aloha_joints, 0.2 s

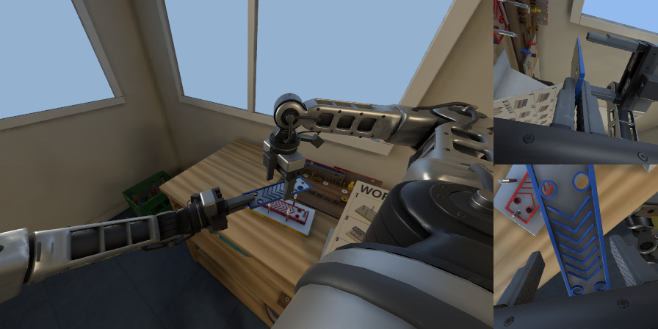R joints 86 90 -81 130 -87 94 -32, 301 -350 1007, 0 0 -100, -95 31 0, 76. L joints 85 -9 -127 74 -123 -44 121, 326 -266 989, -31 -95 0, 0 0 100, 5. Torso joints 439. Base. Camera 105 -58 1328, 60 -54 -59, -67 -75 0
[1.491, -0.155, -2.218, 1.288, -2.155, -0.760, 2.119, 0.04, 1.501, 1.575, -1.408, 2.276, -1.511, 1.641, -0.555, 0.69, 0.439, 0.000, 0.000, 0.000]

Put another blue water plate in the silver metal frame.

[1.488, -0.155, -2.216, 1.287, -2.155, -0.762, 2.115, 0.00, 1.499, 1.580, -1.410, 2.281, -1.513, 1.638, -0.555, 0.69, 0.439, 0.000, 0.000, 0.000]
